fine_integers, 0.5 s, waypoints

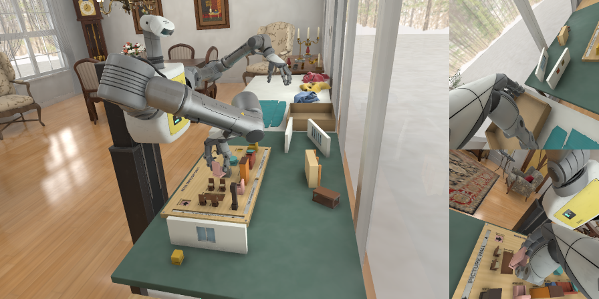R 372 -297 145, 0 1 -100, -92 39 0, 26, tips 15 29 134, 25 71 135, 6 71 135, -11 46 60. L 474 540 235, 0 0 -100, -87 50 0, 104, tips 9 10 133, 25 -112 135, 7 -113 135, -11 -113 131. Base. Camera 645 -1125 596, -26 87 -41, 96 25 -8
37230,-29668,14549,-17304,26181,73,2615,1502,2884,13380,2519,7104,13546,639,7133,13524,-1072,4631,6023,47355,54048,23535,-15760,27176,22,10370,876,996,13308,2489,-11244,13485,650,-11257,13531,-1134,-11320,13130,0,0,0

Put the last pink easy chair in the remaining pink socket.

26560,-32438,8878,-21710,22848,87,1123,1711,5635,12467,2356,5668,13137,590,5804,13014,-1069,4592,6032,47318,54050,23568,-15759,27170,24,10370,877,990,13310,2492,-11247,13484,653,-11254,13532,-1135,-11319,13130,8,8,4
